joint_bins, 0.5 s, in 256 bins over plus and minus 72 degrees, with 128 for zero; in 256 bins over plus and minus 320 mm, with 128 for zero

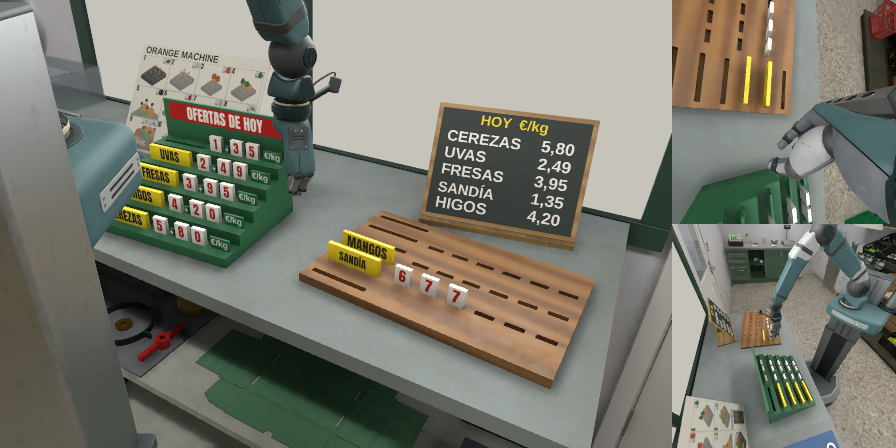R joints 36 44 112 28 126, 442 -257 153, 53 21 -82, -79 -22 -57, 9, tips 15 30 125, 15 64 126, 7 43 74. Torso joints 844. Base. Camera -441 -326 567, 87 -1 -49, 0 -100 2

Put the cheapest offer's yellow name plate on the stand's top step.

147 152 92 170 182 23 128 128 128 128 128 128 128 128 128 128 128 128 128
